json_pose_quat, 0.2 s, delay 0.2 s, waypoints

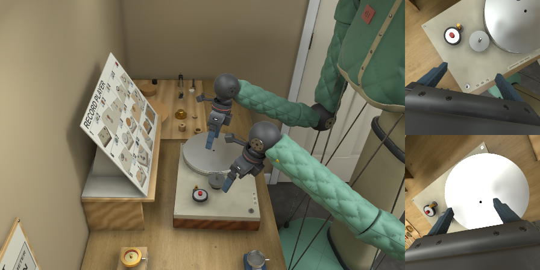R 603 -49 979, 20 15 -97, -43 -87 -23, 91. L 562 166 990, 21 -21 -95, -79 -62 -4, 110. Base. Camera 826 932 1790, -15 -77 -62, -99 16 4
{"right": {"position": [0.603, -0.049, 0.979], "rotation": [0.098, -0.965, 0.230, -0.081], "gripper": 0.091}, "left": {"position": [0.562, 0.166, 0.990], "rotation": [0.046, 0.888, -0.435, 0.143], "gripper": 0.110}, "base": [0.000, 0.000, 0.000]}

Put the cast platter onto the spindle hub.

{"right": {"position": [0.604, -0.109, 0.979], "rotation": [0.088, -0.896, 0.435, -0.017], "gripper": 0.099}, "left": {"position": [0.578, 0.108, 0.980], "rotation": [0.057, 0.821, -0.557, 0.115]}}
